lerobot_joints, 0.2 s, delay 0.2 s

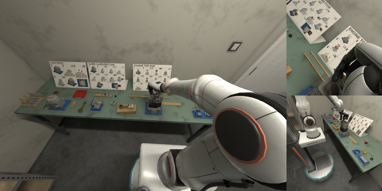R joints -3 -5 137 68 20 -94, 539 116 1031, 12 7 -99, 89 44 14, 0, tips 22 53 154, 27 78 157, 9 63 90, -14 59 80, -31 59 73. Torso joints 569. Base. Head 3 49. Camera 18 161 1632, 65 3 -76, 5 -100 0
{"j1.pos": -3.2, "j2.pos": -5.0, "j3.pos": 137.0, "j4.pos": 67.5, "j5.pos": 20.3, "j6.pos": -93.6, "grip.pos": 0, "thumb_x.pos": 21.6, "thumb_y.pos": 53.4, "thumb_z.pos": 154.1, "index_x.pos": 26.6, "index_y.pos": 77.9, "index_z.pos": 156.9, "middle_x.pos": 9.0, "middle_y.pos": 62.9, "middle_z.pos": 89.9, "ring_x.pos": -14.3, "ring_y.pos": 58.8, "ring_z.pos": 80.3, "little_x.pos": -30.8, "little_y.pos": 58.7, "little_z.pos": 72.6, "t1.pos": 569.4, "forward.pos": 0.0, "left.pos": 0.0, "turn_left.pos": 0.0, "pan.pos": 3.1, "tilt.pos": 49.5}

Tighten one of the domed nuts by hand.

{"j1.pos": -2.9, "j2.pos": -5.5, "j3.pos": 136.9, "j4.pos": 65.7, "j5.pos": 20.6, "j6.pos": -92.2, "grip.pos": 0, "thumb_x.pos": 21.6, "thumb_y.pos": 52.4, "thumb_z.pos": 154.1, "index_x.pos": 26.6, "index_y.pos": 77.0, "index_z.pos": 156.9, "middle_x.pos": 9.0, "middle_y.pos": 62.9, "middle_z.pos": 90.1, "ring_x.pos": -14.4, "ring_y.pos": 58.8, "ring_z.pos": 80.1, "little_x.pos": -31.0, "little_y.pos": 58.7, "little_z.pos": 72.3, "t1.pos": 569.2, "forward.pos": -0.1, "left.pos": 0.1, "turn_left.pos": 0.0, "pan.pos": 3.2, "tilt.pos": 49.5}
